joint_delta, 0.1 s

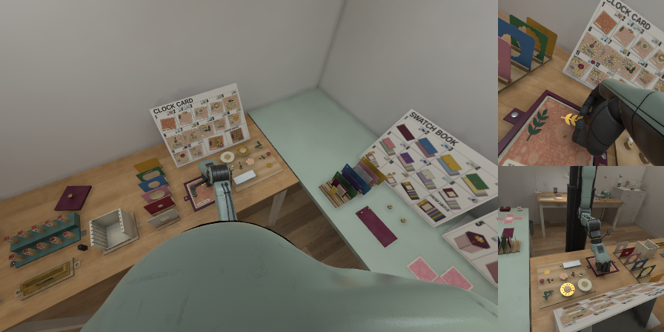R joints 4 3 103 13 -68 -9, 607 36 14, 3 13 -99, 99 11 5, 1, tips 23 42 129, 24 71 131, 8 52 89, -14 48 79. Torso joints 664. Base. Camera 98 -21 832, 53 -17 -83, -30 -96 0

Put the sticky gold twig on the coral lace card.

R500500500500500500506t500497500i499506500m500500500r500500500 B500500500
